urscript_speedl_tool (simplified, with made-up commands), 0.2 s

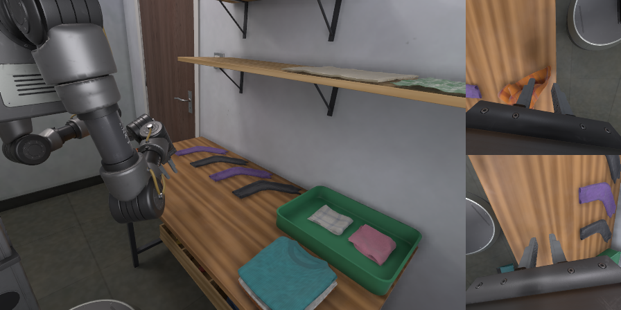R -209 449 806, 32 91 28, 67 -42 61, 24. L -455 488 1009, 19 98 8, -90 21 -39, 34. Base. Camera 585, 2 41 91, 100 -5 0

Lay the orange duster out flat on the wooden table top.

right: speedl(in_tool([0.000, 0.000, 0.000, 0.00, 0.00, 0.00]), a=5)
right: rq_move(198)
left: speedl(in_tool([0.017, 0.002, 0.024, -0.07, -0.02, -0.10]), a=5)
left: rq_move(176)
set_base([0.000, 0.000, 0.00])
